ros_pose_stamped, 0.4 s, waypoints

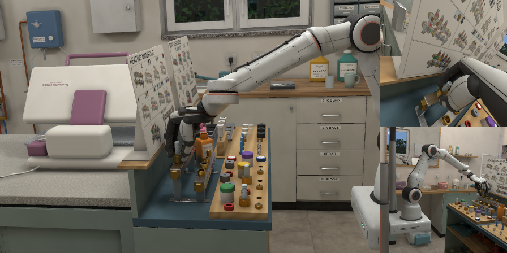R 734 40 1003, 24 -11 -96, 63 -74 24, 22, tips 13 45 175, 34 85 177, 8 91 179, -14 57 86, -30 57 78. Base. Camera 451 1348 1435, 17 -95 -25, -98 -17 -5
pose: {position: {x: 0.7338, y: 0.0401, z: 1.0034}, orientation: {x: 0.928, y: 0.348, z: 0.095, w: 0.094}}
gripper: {position: 0.0216}
thumb: {thumb_x: 0.0133, thumb_y: 0.0452, thumb_z: 0.1754}
index: {index_x: 0.0340, index_y: 0.0855, index_z: 0.1774}
middle: {middle_x: 0.0085, middle_y: 0.0907, middle_z: 0.1786}
ring: {ring_x: -0.0137, ring_y: 0.0568, ring_z: 0.0864}
little: {little_x: -0.0298, little_y: 0.0570, little_z: 0.0779}
base: {forward: 0.0000, left: 0.0000, turn_left: 0.000}

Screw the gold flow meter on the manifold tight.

pose: {position: {x: 0.7330, y: 0.0393, z: 1.0036}, orientation: {x: 0.968, y: 0.212, z: 0.077, w: 0.108}}
gripper: {position: 0.0070}
thumb: {thumb_x: 0.0289, thumb_y: 0.0715, thumb_z: 0.1673}
index: {index_x: 0.0310, index_y: 0.0745, index_z: 0.1734}
middle: {middle_x: 0.0076, middle_y: 0.0741, middle_z: 0.1709}
ring: {ring_x: -0.0146, ring_y: 0.0582, ring_z: 0.0812}
little: {little_x: -0.0303, little_y: 0.0589, little_z: 0.0728}
base: {forward: -0.0001, left: -0.0001, turn_left: -0.001}
